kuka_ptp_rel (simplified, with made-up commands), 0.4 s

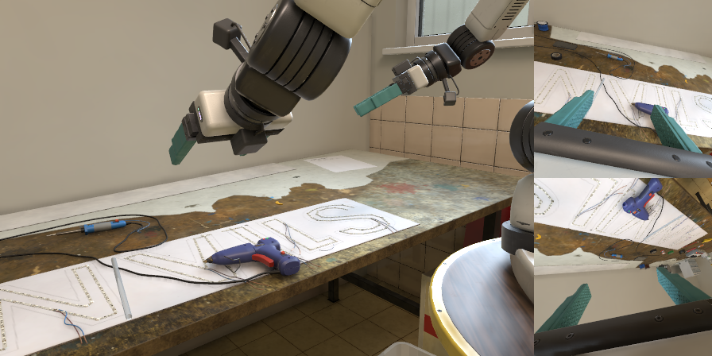R joints -15 -12 -89 130 -114 -51 -124, 362 -498 327, 87 4 -49, -1 100 8, 107. L joints -18 14 -8 129 109 32 38, 592 -73 313, 55 -68 -48, -78 -63 -1, 93. Camera 411 522 422, 16 -96 -24, -99 -16 -4

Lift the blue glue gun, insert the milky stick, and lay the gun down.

R: PTP_REL {A1 13.23, A2 -4.55, A3 23.64, A4 5.60, A5 10.25, A6 16.07, A7 11.15}
R: GRIP(104.0)
L: PTP_REL {A1 0.30, A2 9.27, A3 0.72, A4 -10.04, A5 -12.93, A6 -4.79, A7 12.26}
L: GRIP(78.0)
